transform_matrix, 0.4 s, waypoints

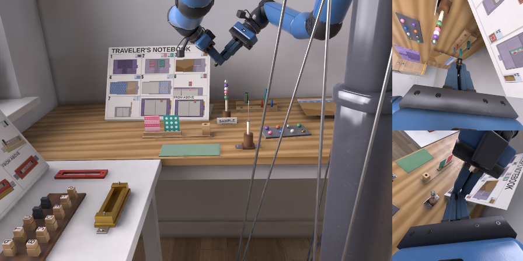R 585 -156 240, 21 71 -67, 87 17 47, 5. L 591 -135 224, -16 -64 -75, 96 -27 3, 10. Base. Camera -484 621 495, 79 -47 -39, -53 -85 -5
right matrix: -0.449 0.868 0.215 0.585 0.678 0.174 0.714 -0.156 0.582 0.466 -0.666 0.240; gripper: 0.005
left matrix: 0.216 0.964 -0.157 0.591 0.719 -0.266 -0.642 -0.135 -0.661 0.026 -0.750 0.224; gripper: 0.010
base: 0.000 0.000 0.000

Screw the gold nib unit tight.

right matrix: 0.390 0.895 0.215 0.584 0.564 -0.417 0.713 -0.157 0.728 -0.157 -0.668 0.241; gripper: 0.000
left matrix: 0.216 0.963 -0.158 0.591 0.719 -0.267 -0.642 -0.135 -0.661 0.026 -0.750 0.224; gripper: 0.000
